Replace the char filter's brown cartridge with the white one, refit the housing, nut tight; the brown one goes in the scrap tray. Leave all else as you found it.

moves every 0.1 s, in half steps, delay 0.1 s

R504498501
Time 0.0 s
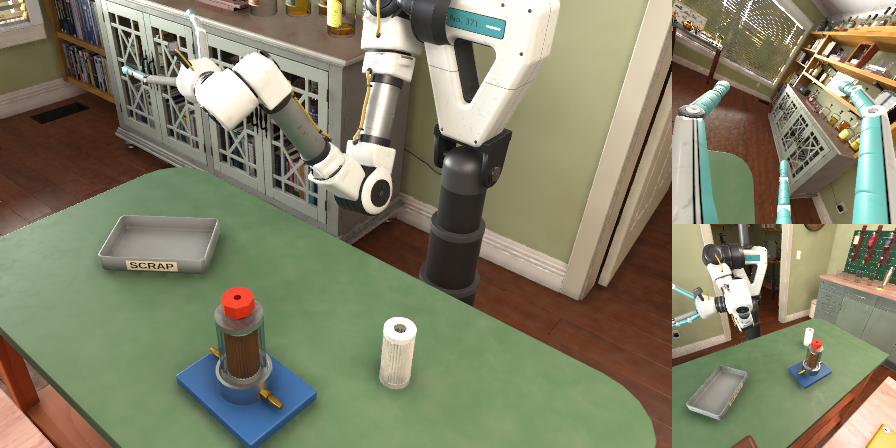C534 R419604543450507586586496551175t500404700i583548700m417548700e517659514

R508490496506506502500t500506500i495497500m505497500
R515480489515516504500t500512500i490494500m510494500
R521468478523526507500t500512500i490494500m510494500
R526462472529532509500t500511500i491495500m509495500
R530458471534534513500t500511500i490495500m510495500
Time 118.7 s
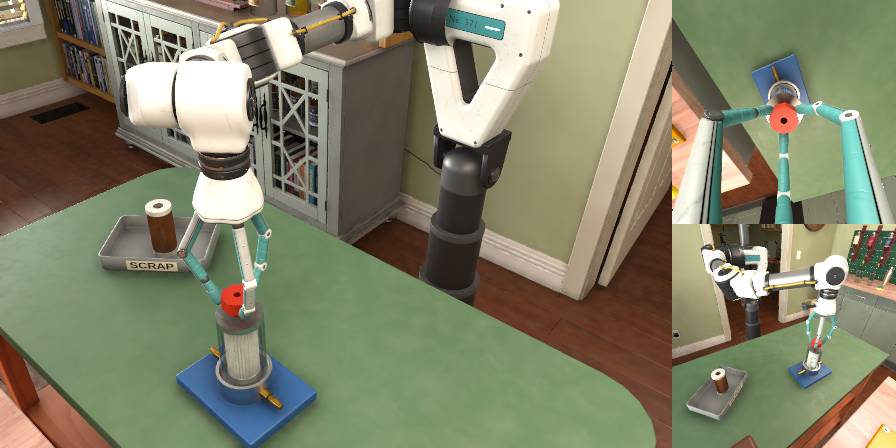C534 R469637403500600500596500473039t500475699i522513699m477513699e463584490

R504498501500642500500
R504498501500634500500
R503498503500596500500i490493497
hold
hold
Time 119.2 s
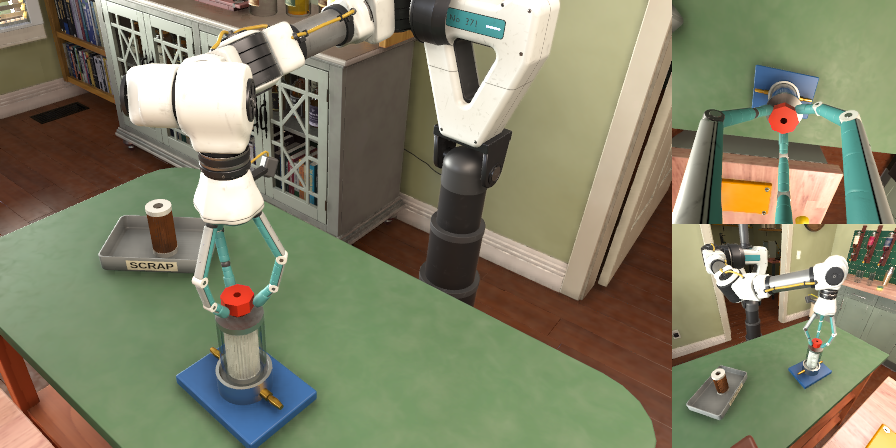C534 R469637403500600500538500408039t500475699i522513699m476513699e464586490

hold
Rt500511497i489491497m512491496
Rt500509498i491493497m510493497
Rt500503499i497498499m503498499
R504496501502498501500t500499500i501500500m499500500
R504498501502494501500t500498500i501500500m499500500
R503498500500484500500t500498500i502500500m498500500
R503498500500464500500t500497500i502501500m498501500
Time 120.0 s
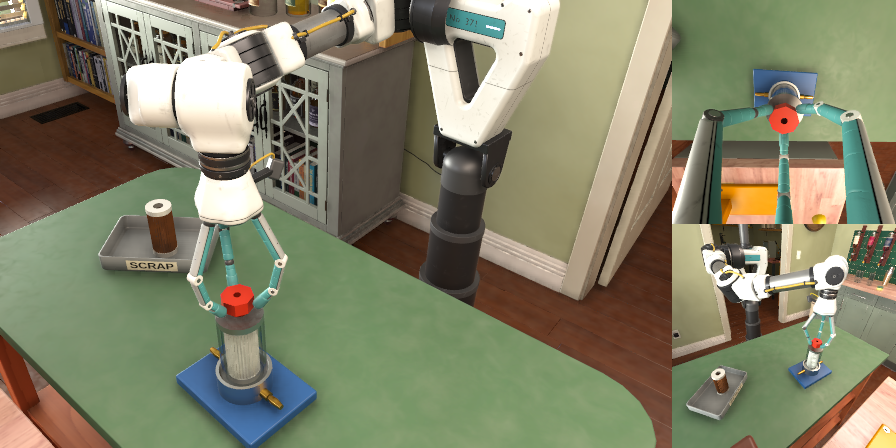C534 R469637403500600500537500407043t500473699i524514700m475514700e464586490

R502496501500438500500t500494500i505502500m496503500
R504496501500406500500t500494500i505502500
R504498501500382500500
R504498501500366500500i501501500
R503498500500360500500e500496500
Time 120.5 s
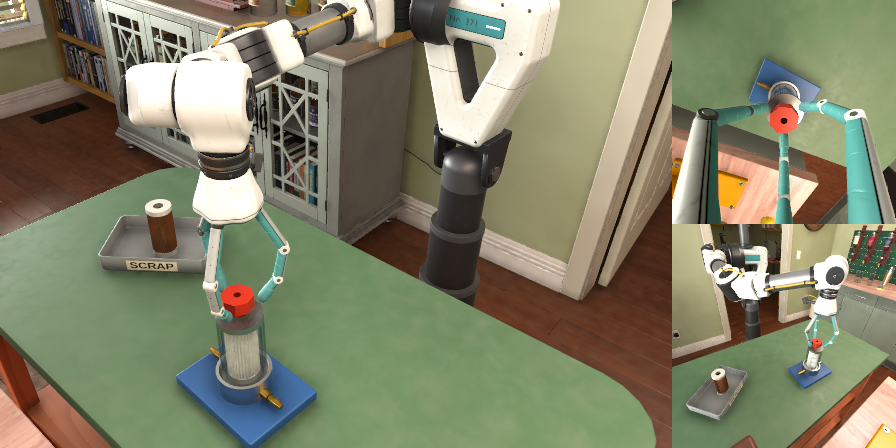C534 R469637403500600500582500442055t500466699i529516700m471517700e463584490

R503498500500358500500
R506498500500358500500
R504498501500356500500
R504496501500356500500
R504498501500356500500
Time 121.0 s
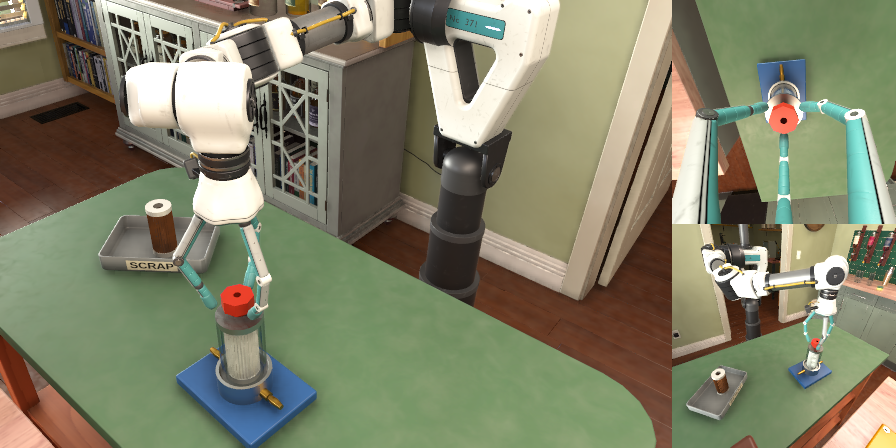C534 R469637403500600500591500541055t500466699i529517700m471517700e463582490

R503498500500358500500
R503498500500358500500
R503496500500358500500
R504498501500358500500
R504498501500358500500
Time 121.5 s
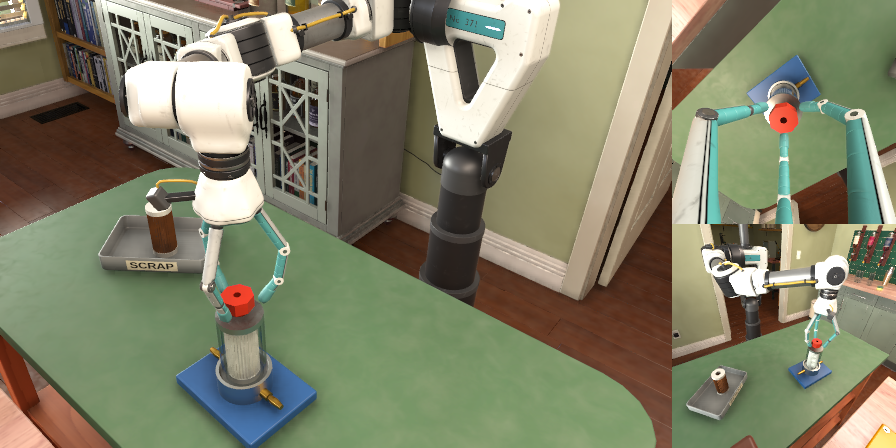C534 R469637403500600500510500600055t500466699i529517700m471517700e462580491

R504498501500358500500
R503496500500358500500
R503496500500358500500e503502497
R503498500500358500500
R504500501500356500500
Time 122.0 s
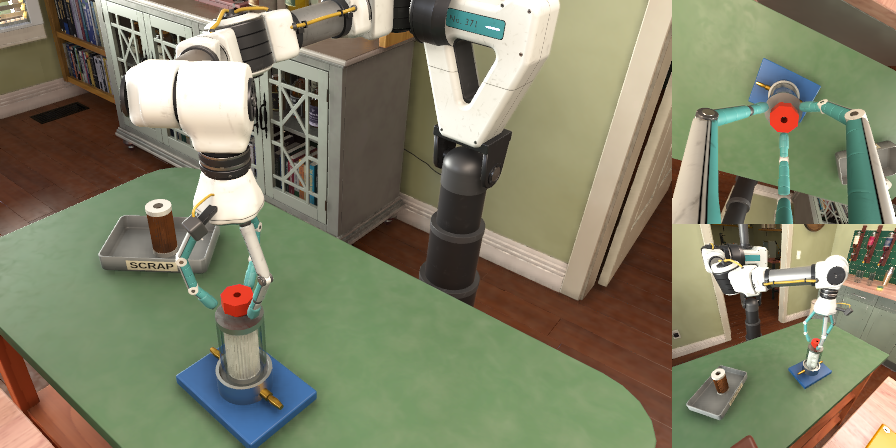C534 R469637403500600500426500567055t500466699i529517700m471517700e462578491

R504498501500356500500
R504496501500356500500
R504496501500358500500
R503498500500358500500
R502500501500362500500
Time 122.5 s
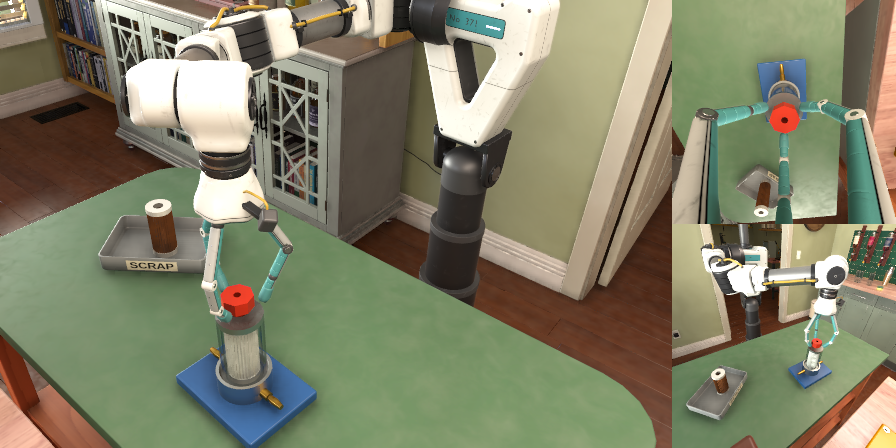C534 R469637403500600500409500460055t500466699i529517700m471517700e462577491

R502498501500378500500
R503498500502402501500
R504498501502438501500
R506498500
R504496501500490500500
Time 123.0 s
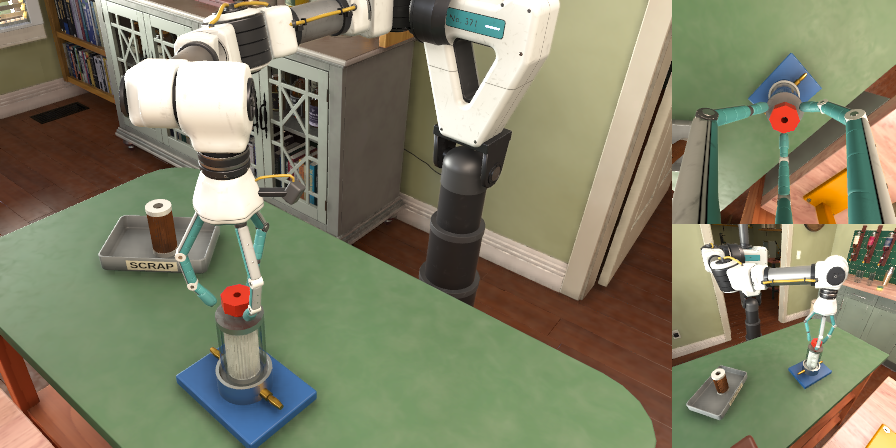C534 R469637403500600500460500408055t500466699i529517700m471517700e462576491

hold
hold
Rt500502500i497498500m503498500
Rt500504500i496497500m505497500
R503498500500502500500t500504500i496497500
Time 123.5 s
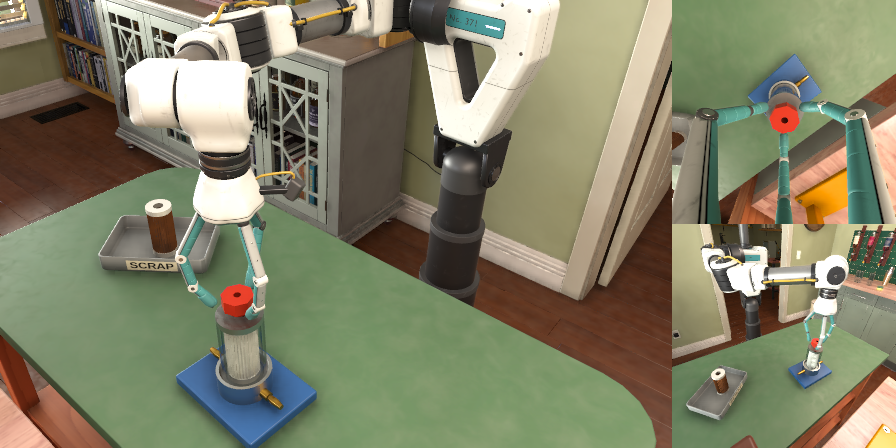C534 R469637403500600500462500407052t500467699i528516700m472516700e462576491

Rt500504500i495498500m505497500
R503498500500504500500t500504500i495498500m505497500
R504498501500510500500t500504500i499500500m505497500
R504498501500534500500t500504500m500500499
R504498501500562500500t500501500i497499499m503498499
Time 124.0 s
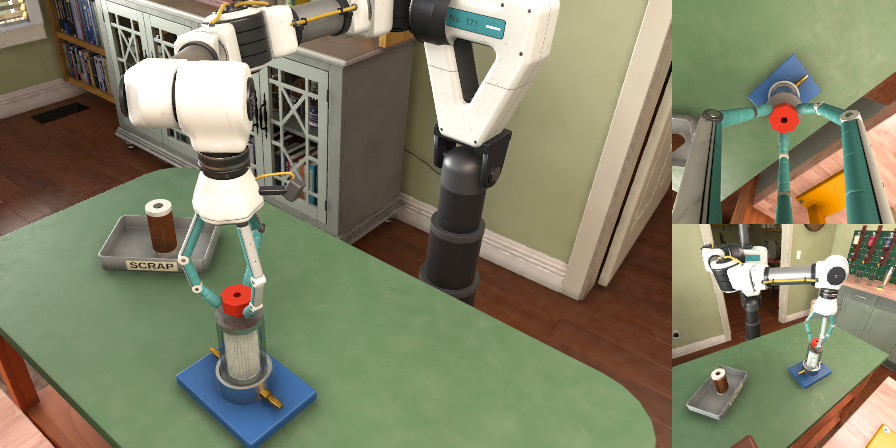C534 R469637403500600500459500409042t500474699i525514700m477514700e462576491

R504500501500596500500t500505499i489494497m510493497
R503498500500620500500t500510497i483491495m516489495
R504498501500634500500t500513496i480490494m519487494
R504498501500640500500t500508497i486494496m513491496e504512495
R504498501500642500500t500508498
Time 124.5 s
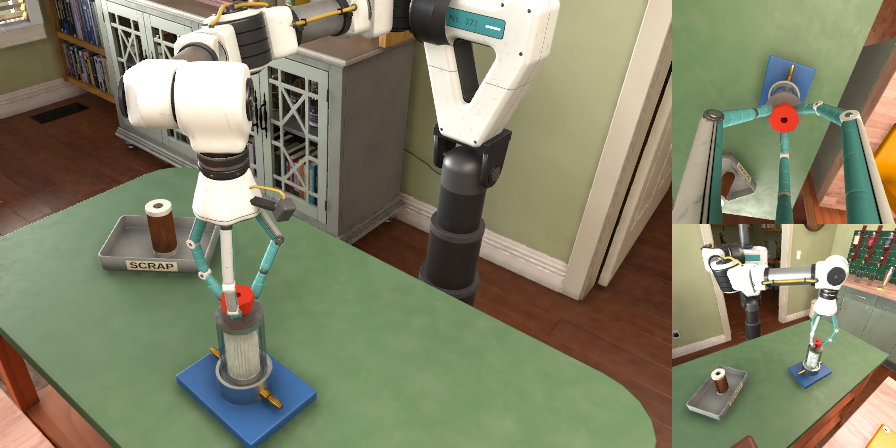C534 R469637403500600500407500462038t500475699i523513699m478513699e462577491

R504498501500644500500
R504498501499644502500t500510498i485493496m514490496
R504498501500642503500t500512497i483492495m516488495
R504498501502642501500t500513496i481491494m517487494
R504498501500642500500
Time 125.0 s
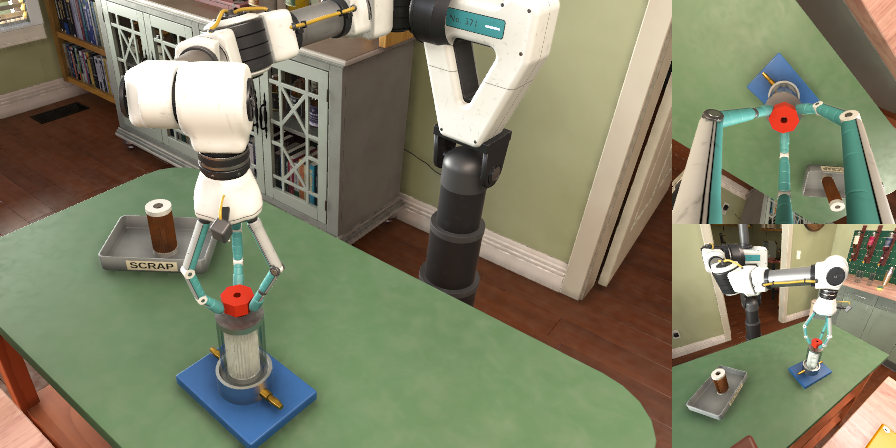C534 R469637403500600500421500561038t500475699i523513699m478513699e462579491

R503498500500644500500
R504498501499644502500t500513497e504514495
R504498501499644502500
R504498501499642502500
R503498500500642500500
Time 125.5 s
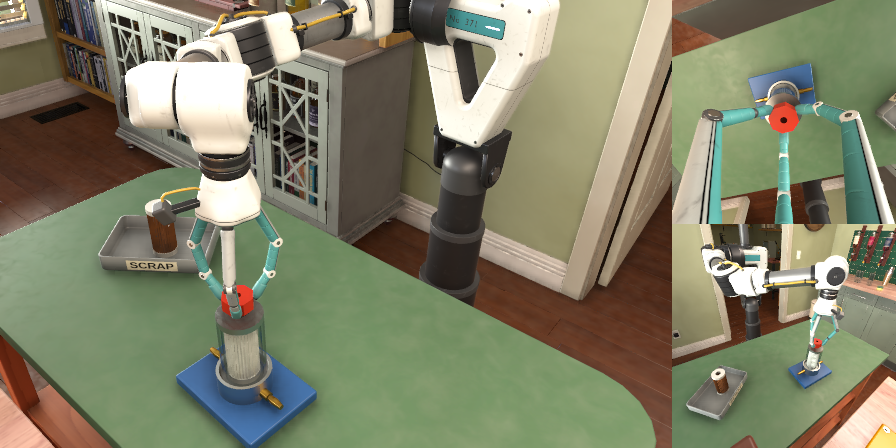C534 R469637403500600500513500599038t500475699i522513699m478513699e462581491

R503498500500642500500
R503498500500642500500i483491495
R503498500499642502500
R503498500500644500500
R504498501500644500500
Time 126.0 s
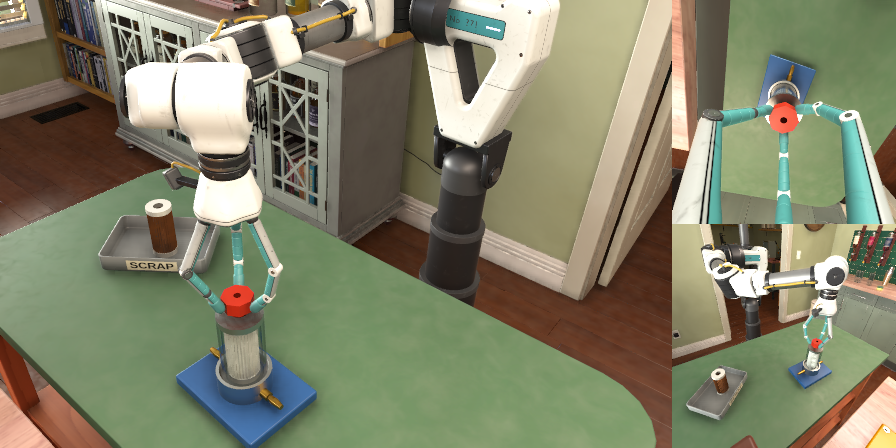C534 R469637403500600500592500539038t500475699i522513699m478513699e463582490

R503498503500644500500e505516497
R503498503502642501500
R503498503502642501500
R502498501502640501500
R503498503500624500500
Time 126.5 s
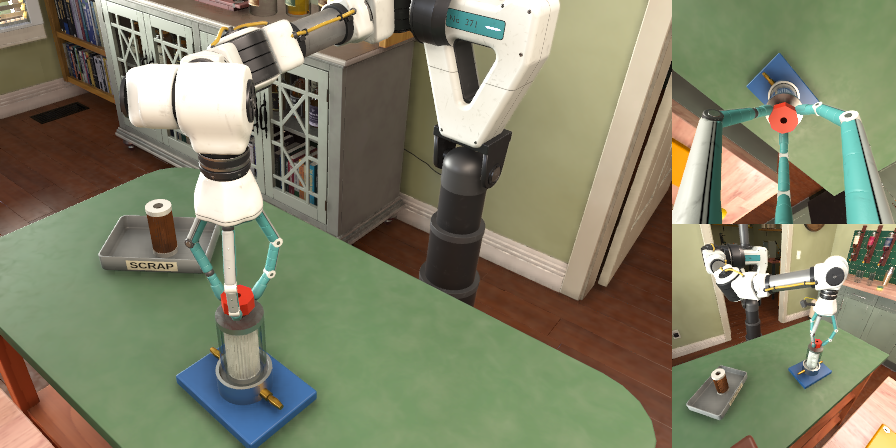C534 R469637403500600500580500440038t500475699i522513699m478513699e464585490

R503498503500602500500
R503498503500566500500i484489495
hold
hold
hold
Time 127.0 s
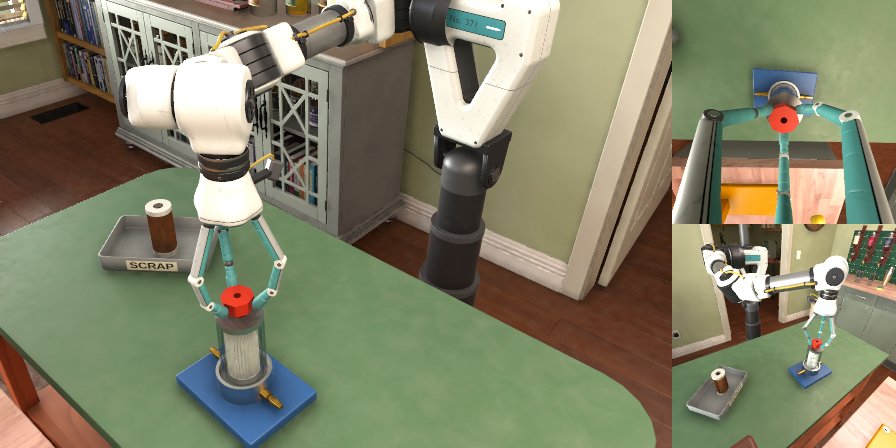C534 R469637403500600500535500406038t500475699i522513699m478513699e464586490

hold
Rt500506499i491495498m509494498
R503498503500496500500t500501500i500500501m500500501
R503498503500492500500t500499500i501500500m499500500
R504498501500482500500t500498500i501500500m499500500
R504498501502464501500t500498500i502500499m499500499
R503498500502440501500t500497500i502500500m498501500
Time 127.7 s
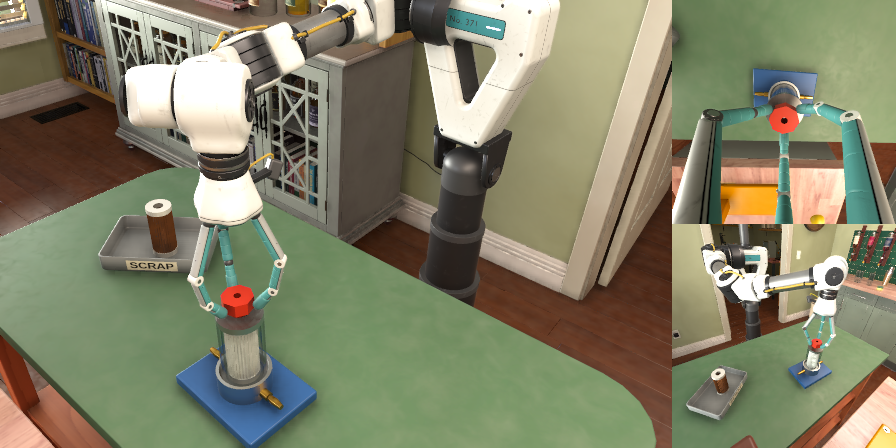C534 R469637403500600500538500407042t500473699i524514700m476514700e464586490

R504498501500408500500t500495500i507502499m495503499
R504498501500382500500t500495501i505502500m496503500
R504498501500364500500
R503496500500358500500t500498500
R503496500500358500500
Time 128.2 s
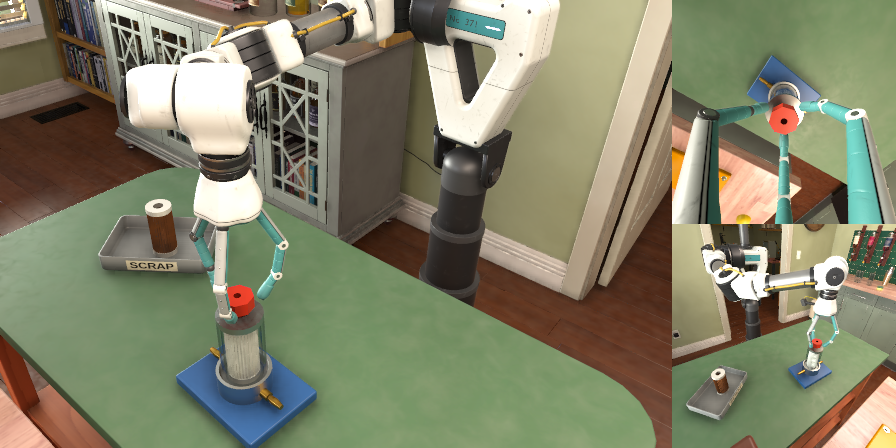C534 R469638403500600500592500460055t500467700i530517699m471517700e463583490

R503496500500358500500e500496500
R504498501500358500500
R506498500500356500500
R506498500500358500500
R504498501500358500500
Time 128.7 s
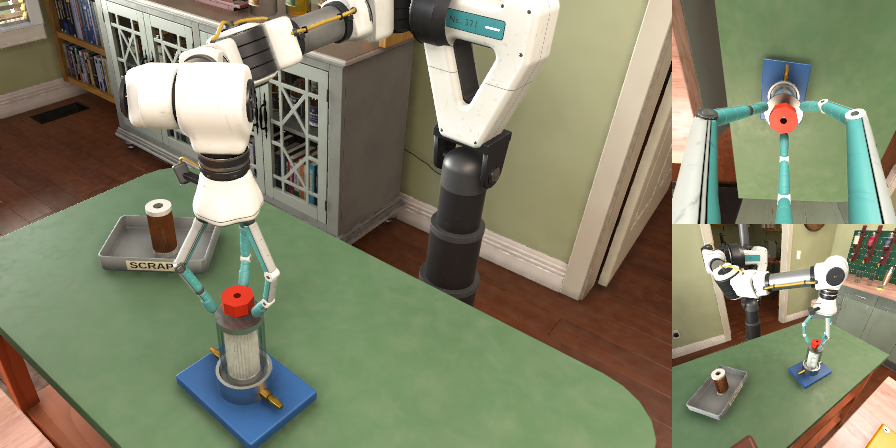C534 R469637403500600500581500559055t500466699i530517700m471517700e463582490

R503498500500358500500
R503498500500356500500
R503498500500356500500
R504498501500358500500
R504498501500358500500
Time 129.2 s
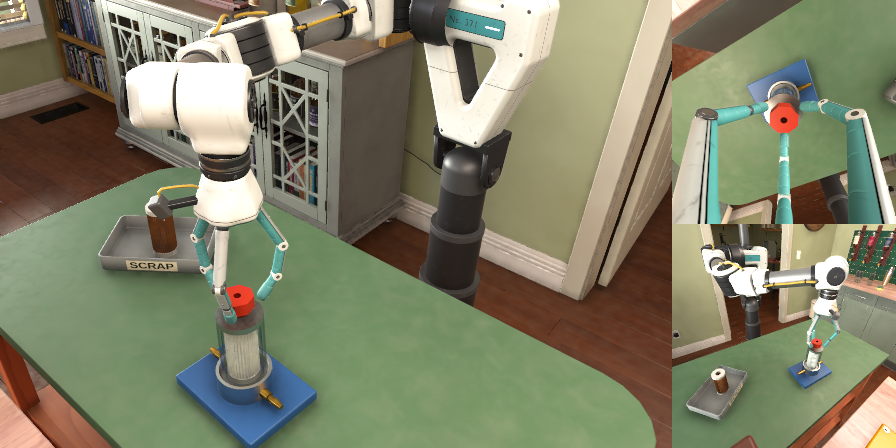C534 R469637403500600500489500599055t500466699i530517700m471517700e462579491

R503498500500358500500
R503496500500358500500
R502498501500358500500
R503498503500358500500
R503498503500358500500e500504500
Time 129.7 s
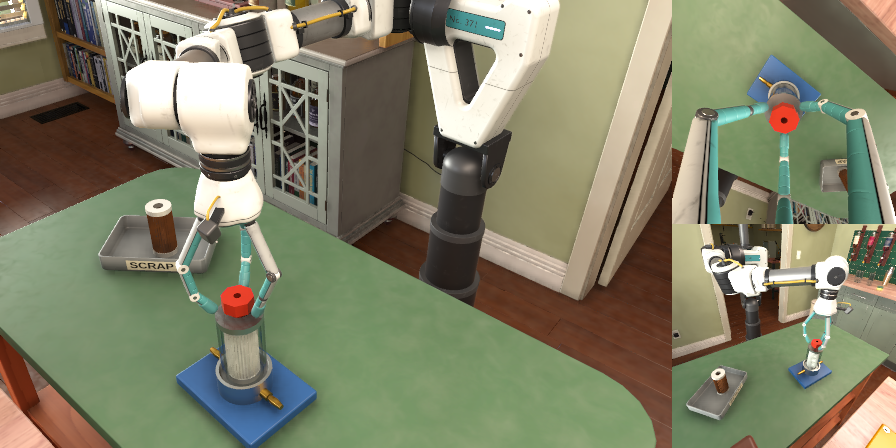C534 R469637403500600500409500541055t500466699i530517700m471517700e462578491

R504498501500358500500
R503498500500356500500
R504498501502356501500
R503496500502360501500
R504498501502378501500
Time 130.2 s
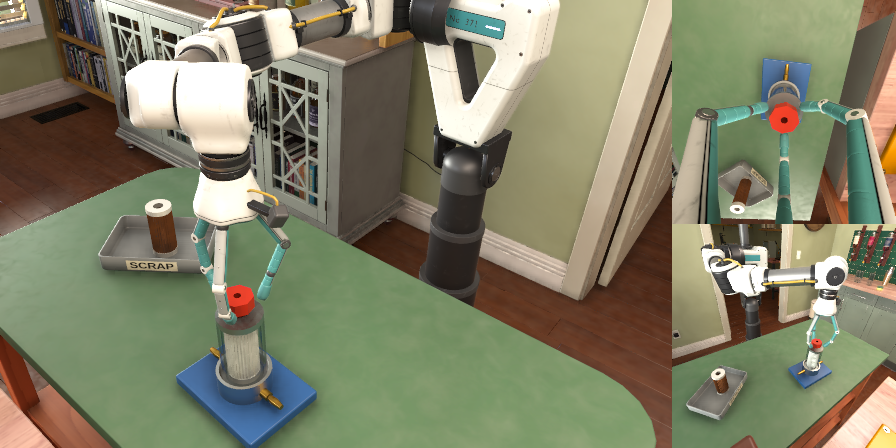C534 R469637403500600500419500442055t500466699i530517700m471517700e462577491

R503498500500402500500
R503498500501440498500
R503496500501470498500
hold
R504498501
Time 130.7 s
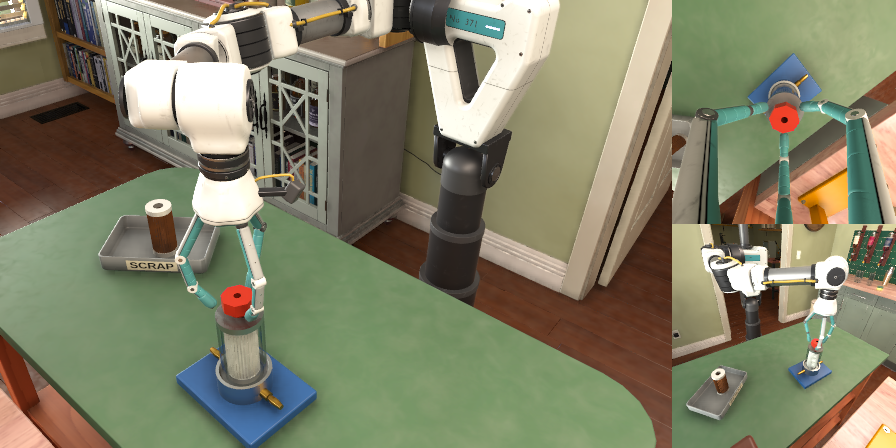C534 R469637403500600500461500408055t500466699i530517700m471517700e462576491

hold
Rt500502500i497499500m503498500
Rt500504500i495498500m504497500
Rt500504500m504497500
R504498501499502502500t500504500i496497500m505497500
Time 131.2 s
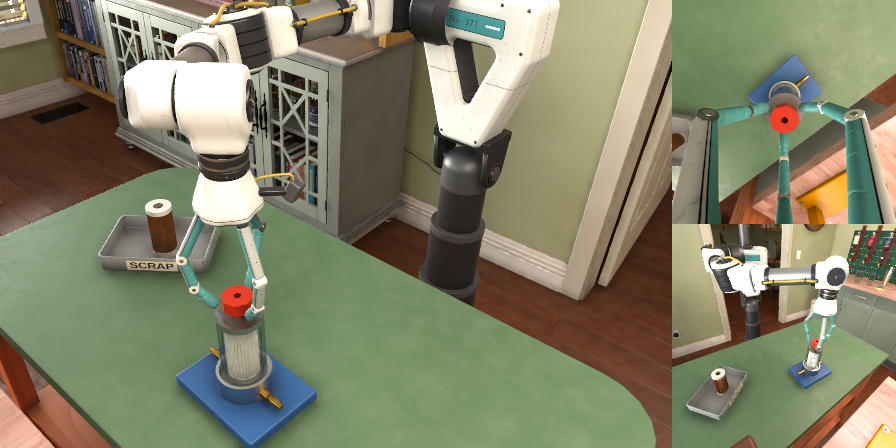C534 R469637403500600500462501408048t500469699i526515700m474515700e462576491

Rt500504500i496497500m505497500
R504498501500504500500t500504500i496497500m501500500
R504498501500510500500t500504501i500500499
R504498501500534500500t500504500i500500499
R504498501500560500500t500502500i496498499m505497499
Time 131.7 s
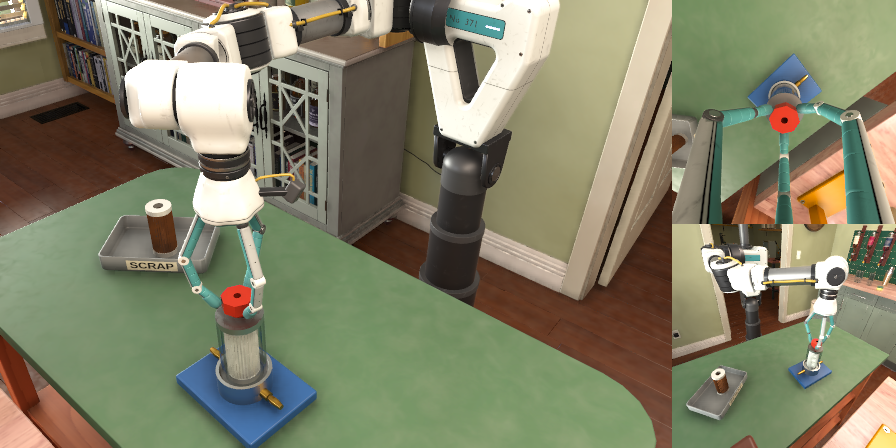C534 R469637403500600500458500409042t500474700i525514699m476515700e462576491

R504498501500594500500t500506498i488494498m511492497
R503498500500618500500t500509497i484492496m514490496
R504498501500636500500i486493496
R504498501500642500500m512491496
R504498501499642502500e503512497
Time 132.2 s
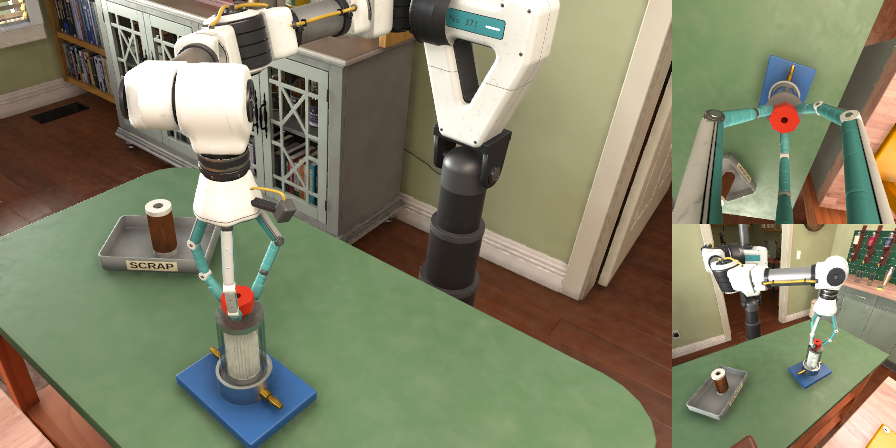C534 R469638403500600500407500463039t500475699i523513699m478514700e462577491

R504498501499642502500
R504498501499642502500
R504498501500644500500
R503498500500644500500
R503498500500644500500
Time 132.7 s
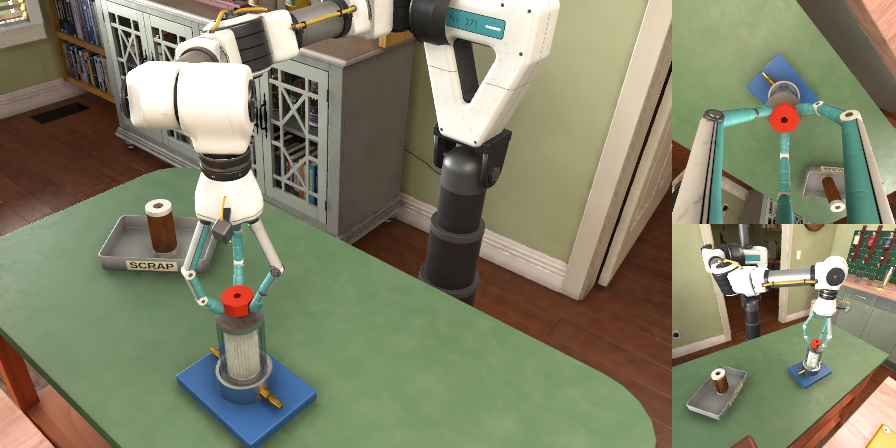C534 R469638403500600500415500553039t500475699i523513699m478514700e462579491

R502498501500642500500
R503498503500642500500
R503498503500642500500
R504498501500644500500e504516498
R504498501500644500500
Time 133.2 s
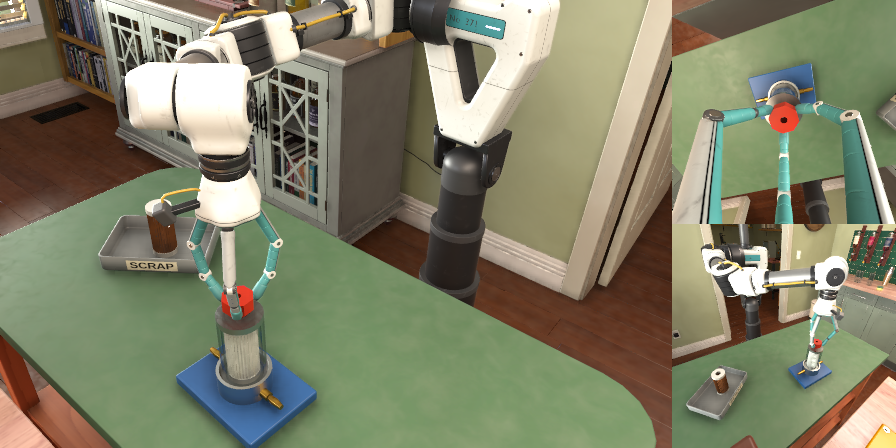C534 R469638403500600500513500599039t500474699i523512699m478513700e462580491

R504498501502644501500
R503496503502642501500
R504496501502642501500t500510497i488495497m512492496
R503498503499642502500t500512497i487494497m514491496
R503498503499642502500t500513496i485492496m516490495
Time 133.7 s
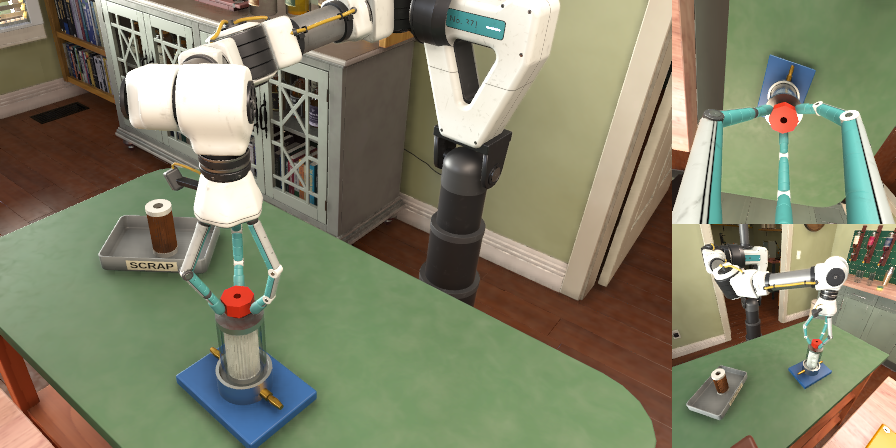C534 R469638403500600500592500539039t500475699i522513699m477513700e463583491

R503498503500642500500t500514496i483491495m518489494
R503498503500644500500
R504496501500644500500i484490495e509514492
R504496501500640500500
R504496501500624500500
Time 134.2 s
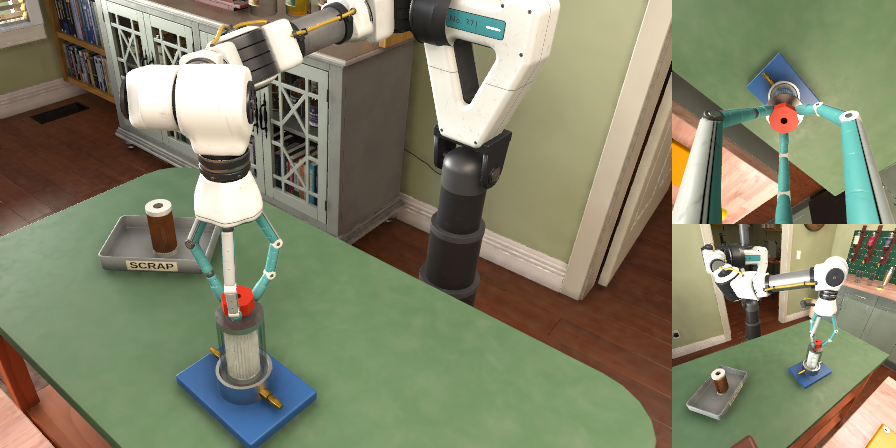C534 R469638403500600500580500440038t500475699i522513699m477513700e464585490

R503498503500600500500
R504496501502564501500t500509498i489493497m512491496
Rt500510498i489492497m513491496
Rt500511497i487491496m515490495
R503498503500502500500t500513496i485490495m517489494
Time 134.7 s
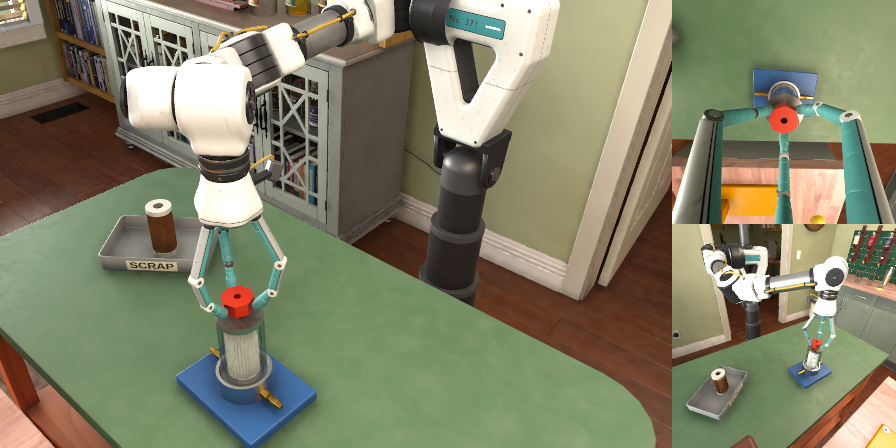C534 R469638403500600500535500406039t500475699i522513699m477513700e464586490

Rt500512497i486491496m515490495
Rt500509498i489493497m512492496
Rt500503499i496497499m504497499
R504496501500498500500t500499500i501500500m499500500
R504496501500492500500t500498500i501500500m499500500
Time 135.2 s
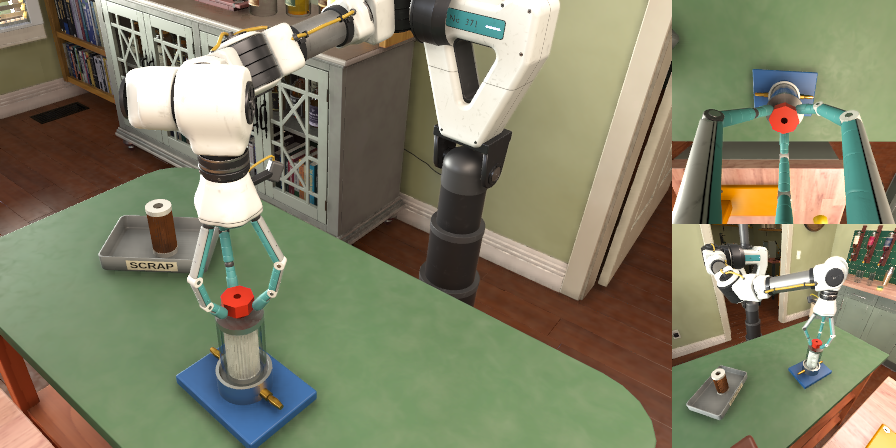C534 R469638403500600500535500406041t500474699i523514699m476514700e464586490

R504498501500484500500t500498500i502501500m499500500
R504498501499464502500t500498500i502501500m498501500
R504498501499438502500t500495500i505502500m495503500
R504496501500406500500t500494501
R503498500502382501500i503502500
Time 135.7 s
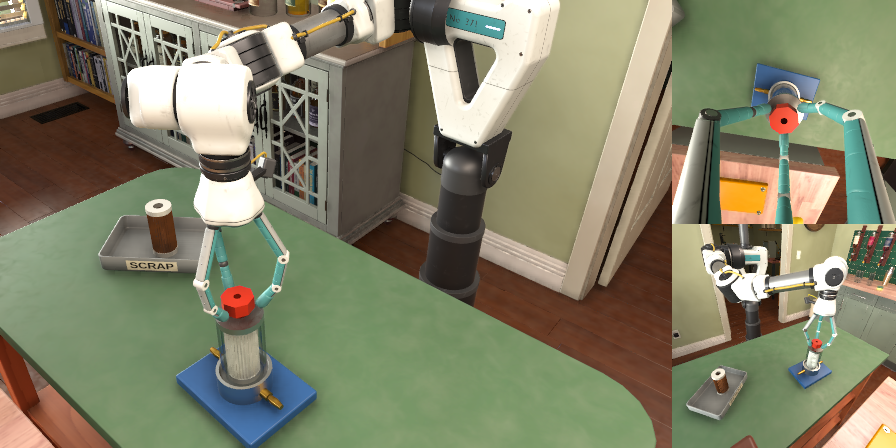C534 R469638403500600500557500418050t500469699i527516700m472516700e464586490

R503498500502366501500
R503498500500360500500
R504496501500358500500
R504496501500358500500
R504498501500356500500
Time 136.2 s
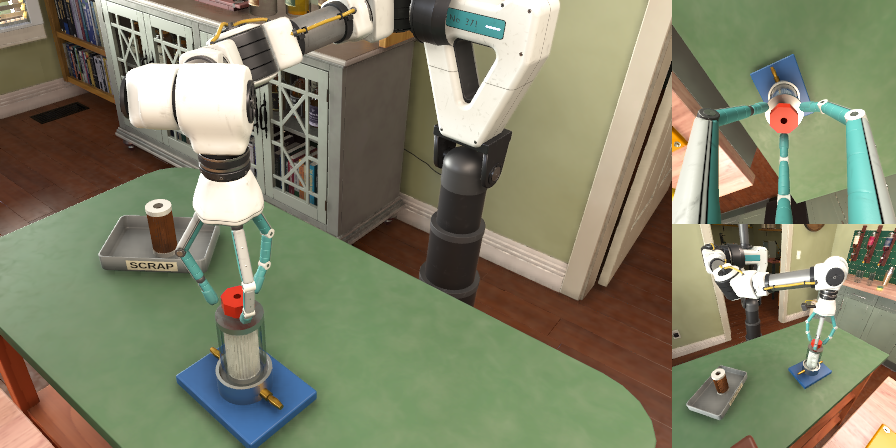C534 R469638403500600500600500501055t500467700i529517700m470517700e463583490

R504498501500356500500e500494497
R503498500500358500500
R503498500500358500500
R503498500500358500500
R504498501500358500500
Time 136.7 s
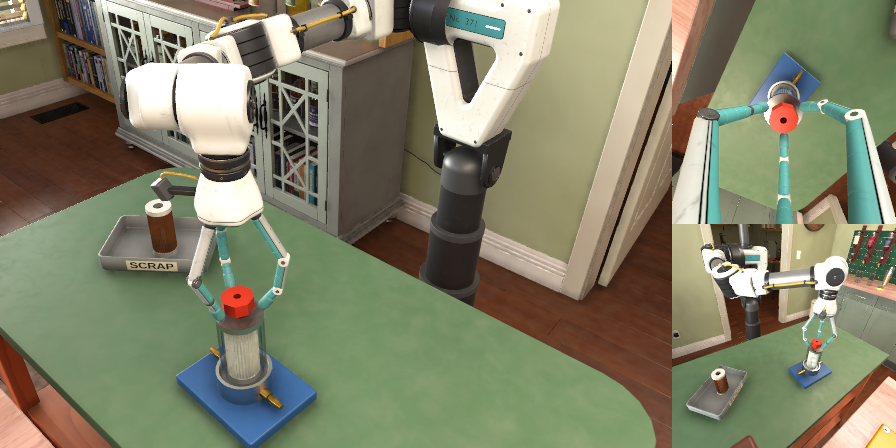C534 R469638403500600500540500592055t500467700i529517700m470517700e463581491

R504498501500358500500
R504498501500358500500
R504498501500356500500
R503498500500356500500
R503498500500358500500e501498498
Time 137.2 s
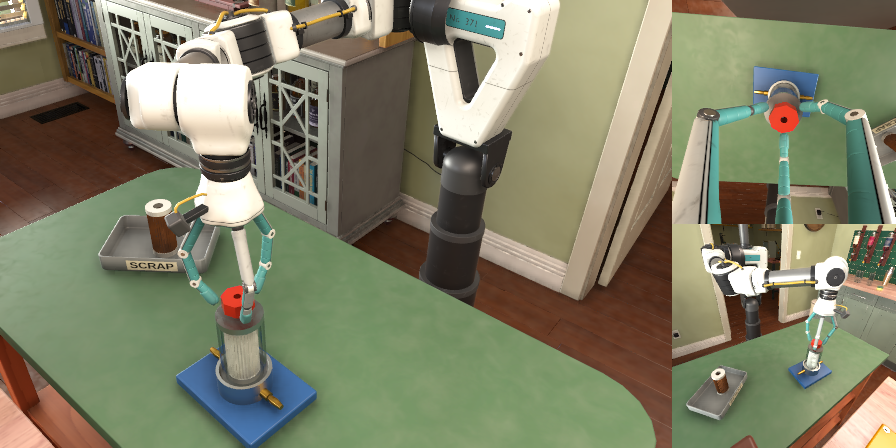C534 R469638403500600500441500581055t500467700i529517700m470517700e462579491

R503498500500358500500
R504498501500358500500
R504496501500358500500
R503496503500358500500
R503498500500358500500
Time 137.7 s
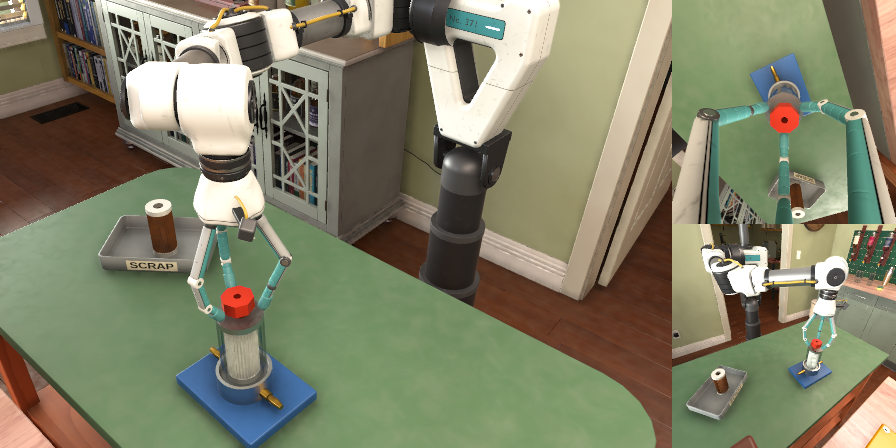C534 R469638403500600500400500490055t500467700i529517700m470517700e462577491

R503498500500356500500
R503498500500360500500
R504498501500376500500
R504498501500402500500
R504498501500438500500
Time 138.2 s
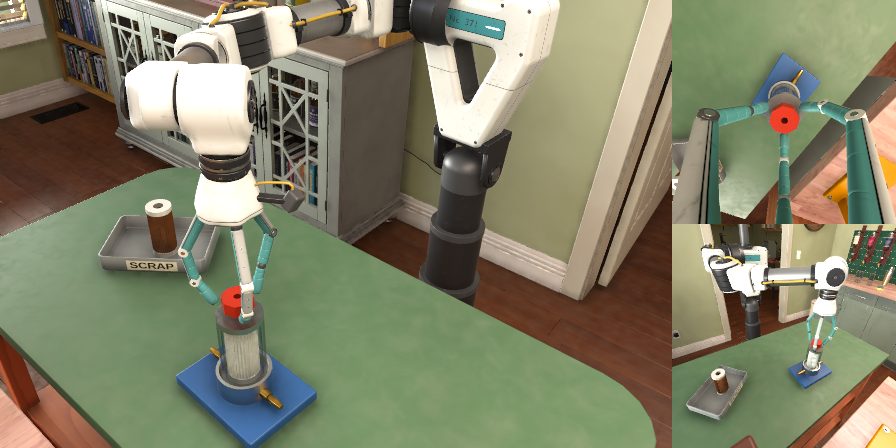C534 R469638403500600500445500417055t500467700i529517700m470517700e461576492

hold
hold
hold
hold
R503498500t500506500i496497500m505497500
hold
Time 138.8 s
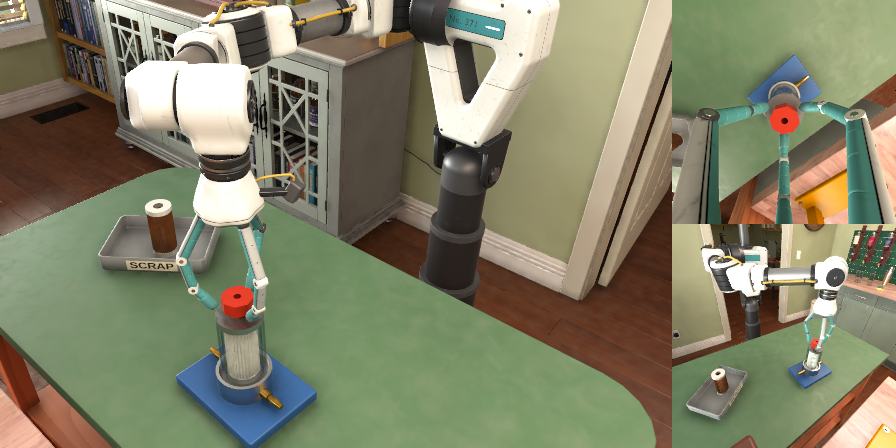C534 R469638403500600500462500407053t500468700i528517700m471517700e461576492

Rt500506500i496497500m505497500
R503496500502502501500t500506500i495497500m505497500
R503496500502504501500t500506500m505497500
R503496500500510500500t500502499i498499499m502499499
R503498500500534500500t500506497i492496497m508495497
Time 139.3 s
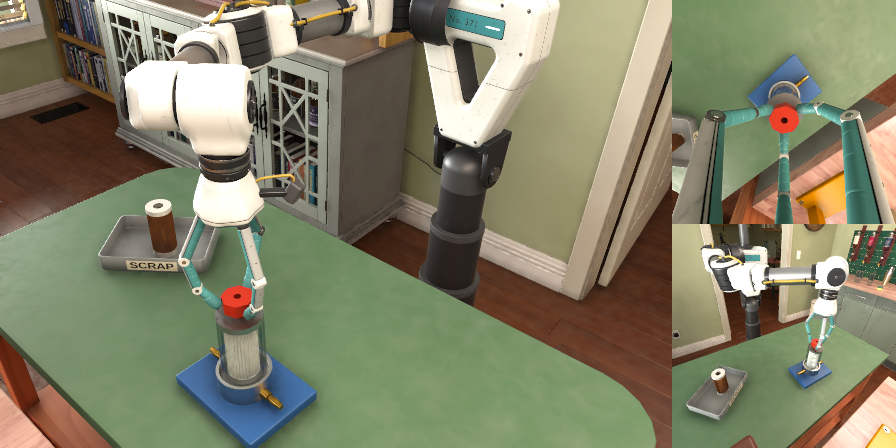C534 R469638403500600500460500408041t500474700i524514700m476514700e462576491

R503498500500562500500t500512496i485492495m515491495e503512500
R504498501499596502500t500515496i482490494m518489494
R504496501499620502500i482491495m517489495
R504496501499634502500
R503496500500640500500m516488495
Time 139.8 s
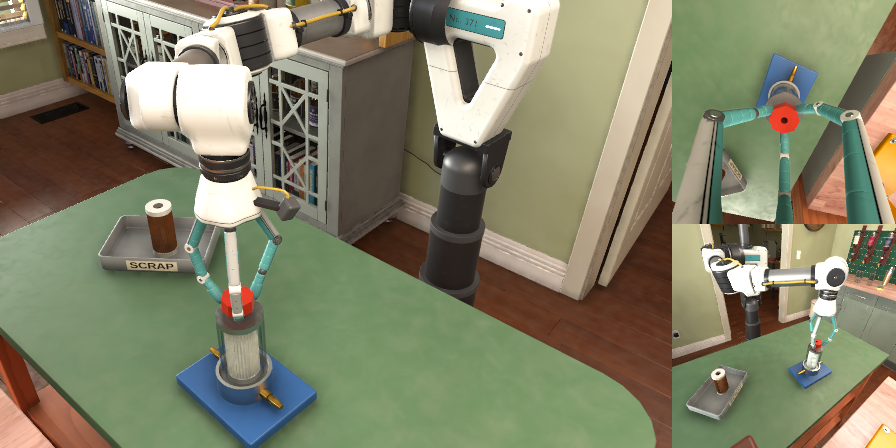C534 R469638403500600500417500444038t500475699i523513699m478514699e462577491

R503496500500642500500
R503496500500644500500
R504498501500644500500
R504498501499644502500
R504496501499642502500
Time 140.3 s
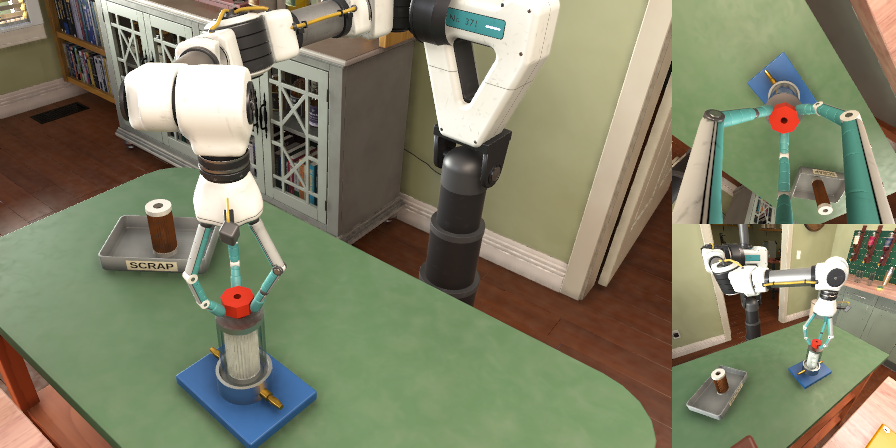C534 R469638403500600500410500543038t500475699i522513699m478513699e462578491

R504496501499642502500
R503496500500642500500e505514497
R502496501500644500500
R503498503500644500500
R504498501500642500500i484490495m516488494
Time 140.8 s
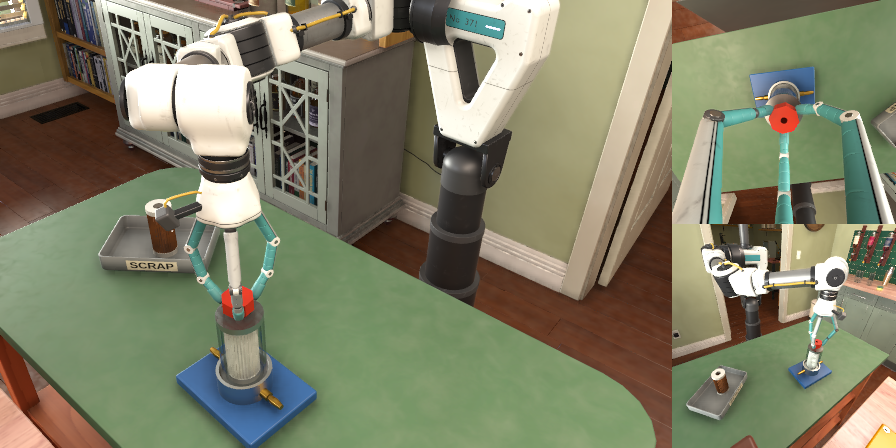C534 R469638403500600500503500600038t500475699i522513699m478513699e462581491

R504496501500642500500
R504496501500642500500
R504496501502644501500
R504496501502644501500
R504498501500642500500
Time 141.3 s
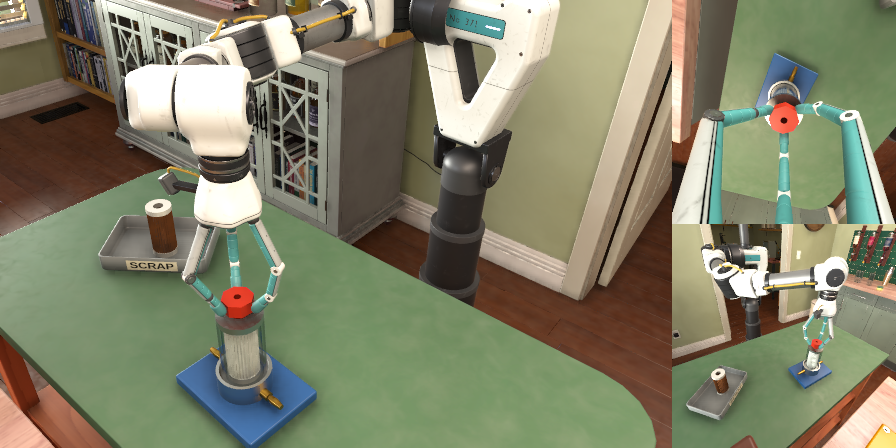C534 R469638403500600500588500548038t500475699i522513699m478513699e463582490

R504498501499642502500
R503496503499642502500e504516498
R504496501500644500500
R504498501500644500500
R504496501500640500500
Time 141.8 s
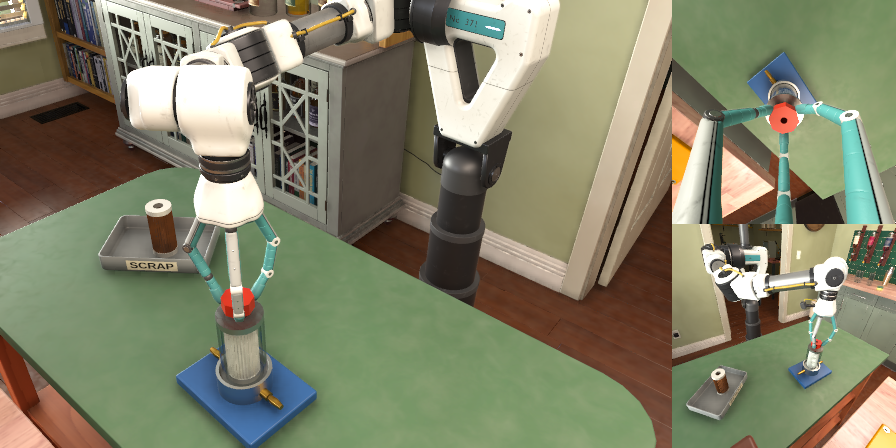C534 R469638403500600500586500449038t500475699i522513699m478513699e464585490

R504496501500624500500
R504496501500602500500i484489495m516487494
R504496501500564500500
R504496501500532500500
hold
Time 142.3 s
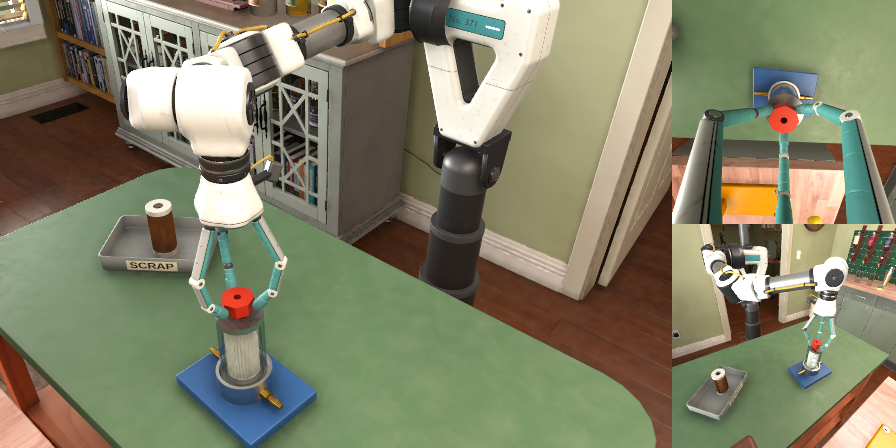C534 R469638403500600500536500407038t500475699i522513699m478513699e464586490

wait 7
Rt500507499i492494498m508493498
R504494501500498500500t500501500i500500501m500500501
R504496501502494501500t500499500i501500500m499500500
R503496503502484501500t500499499i501501499m499501499
R504498501500464500500t500498499i502501499m499501499
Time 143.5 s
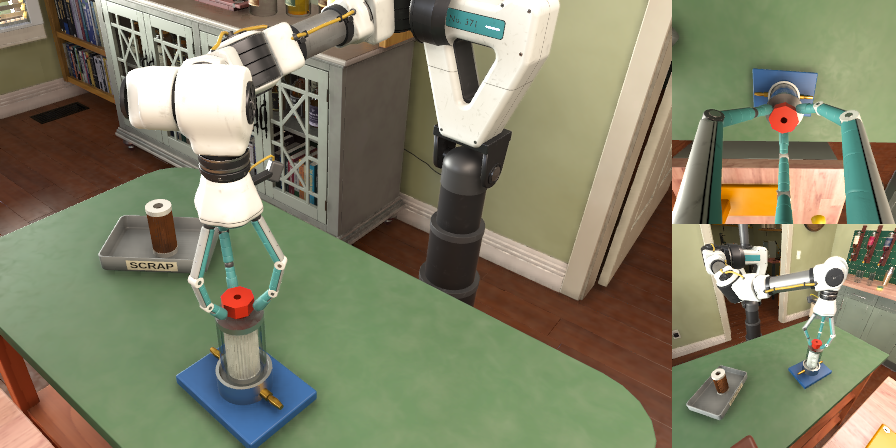C534 R469638403500600500538500408043t500473699i524514700m475514700e464586490

R504496501500438500500t500497500i502501500m498501500
R503498503500406500500t500494500i505502500m495503500
R503498503500382500500
R503498500500366500500t500497500
R503496500500360500500
